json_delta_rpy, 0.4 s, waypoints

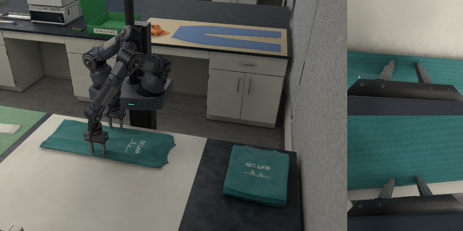R 302 11 29, 0 -1 -100, 1 -100 1, 53. L 533 11 26, 0 0 -100, 0 -100 0, 53. Base. Camera 1796 743 1128, -82 -22 -53, -26 97 0

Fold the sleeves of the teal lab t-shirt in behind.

{"right": {"position": {"x": 0.6, "y": -0.3, "z": -9.5}, "rotation": {"roll": 0.0, "pitch": 0.1, "yaw": -0.5}, "grip": 0.46}, "left": {"position": {"x": 0.7, "y": 0.6, "z": -10.6}, "grip": 0.45}, "base": {"forward": 0.1, "left": -0.1, "turn_left": 0.0}}
